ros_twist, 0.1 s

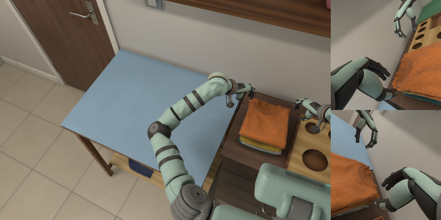R 628 -30 168, 11 23 -97, 74 64 23, 32, tips 13 17 104, 18 61 105, 3 62 105. L 629 182 167, 10 -22 -97, -73 64 -22, 31, tips 13 -18 104, 18 -61 105, 4 -61 105. Base. Camera -82 149 1125, 47 29 -83, 40 -91 -10

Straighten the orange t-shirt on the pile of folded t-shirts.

right_twist: {linear: {x: -0.067, y: -0.007, z: -0.021}, angular: {x: 0.14, y: -0.14, z: 0.55}}
right_gripper: {position: 0.032}
right_thumb: {thumb_x: 0.000, thumb_y: 0.000, thumb_z: 0.000}
right_index: {index_x: 0.000, index_y: 0.000, index_z: 0.000}
right_middle: {middle_x: 0.000, middle_y: 0.000, middle_z: 0.000}
left_twist: {linear: {x: -0.066, y: 0.011, z: -0.012}, angular: {x: -0.14, y: -0.17, z: -0.54}}
left_gripper: {position: 0.031}
left_thumb: {thumb_x: 0.000, thumb_y: 0.000, thumb_z: 0.000}
left_index: {index_x: 0.000, index_y: 0.000, index_z: 0.000}
left_middle: {middle_x: 0.000, middle_y: 0.000, middle_z: 0.000}
cmd_vel: {linear: {x: 0.000, y: 0.000}, angular: {z: 0.00}}
